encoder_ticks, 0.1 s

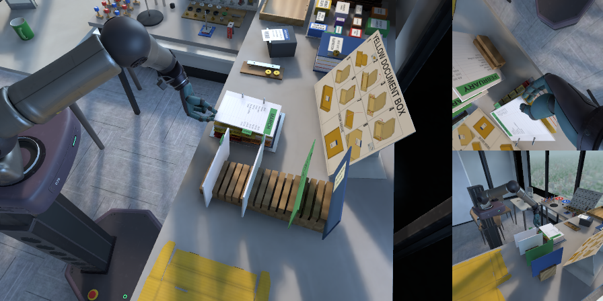R joints -31 74 38 83 87 -75 113, 495 324 92, 94 -23 -25, -31 -29 -90, 10, tips 17 34 124, 22 62 126, 6 58 125, -9 40 59, -21 38 55. Torso joints 891. Base. Camera 589 -329 882, -4 54 -84, 100 5 -2
1693,2889,2480,2993,3041,1198,3332,10,17,34,124,22,62,126,6,58,125,-9,40,59,-21,38,55,891,0,0,2048

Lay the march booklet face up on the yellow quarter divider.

1680,2887,2485,3004,3047,1186,3349,15,16,32,124,23,63,125,6,61,125,-9,40,63,-21,38,57,891,0,0,2048
